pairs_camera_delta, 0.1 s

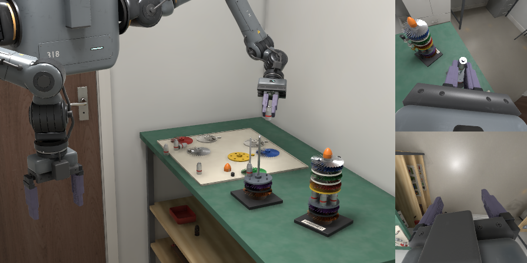R -308 162 1298, 0 94 33, -78 20 -59, 94. L 236 -65 1969, -17 85 -50, -98 -8 21, 18. Base. Camera 893, 0 -94 -33

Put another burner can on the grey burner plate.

L: position x=-1 y=+6 z=+2 rotation rx=+0.0 ry=+0.9 rz=+0.3 grip=-18 | base forward=+0 left=+0 turn_left=+0.0
